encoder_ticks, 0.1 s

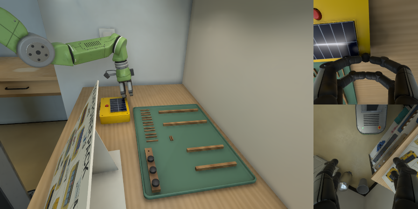R joints -20 -44 89 73 105 165 34, 378 -91 1057, 0 0 -100, 0 100 0, 126, tips 18 -74 147, 18 74 147, -18 74 147, -18 -74 147. L joints 88 4 23 68 152 106 20, 122 655 850, 10 12 -99, -78 63 0, 14, tips 18 15 131, 18 -16 131, -18 -6 126, -18 7 126. Torso joints 825. Base. Camera 743 175 1237, -58 65 -49, 73 68 5
1825,1553,3059,2878,3242,3924,2440,126,18,-74,147,18,74,147,-18,74,147,-18,-74,147,3046,2091,2313,2817,3775,3253,2278,14,18,15,131,18,-16,131,-18,-6,126,-18,7,126,825,0,0,2048

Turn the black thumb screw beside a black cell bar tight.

1824,1552,3060,2878,3241,3924,2441,126,18,-74,147,18,74,147,-18,74,147,-18,-74,147,3058,2101,2331,2775,3790,3291,1930,0,18,7,126,18,-4,125,-18,-4,125,-18,4,125,825,0,0,2048
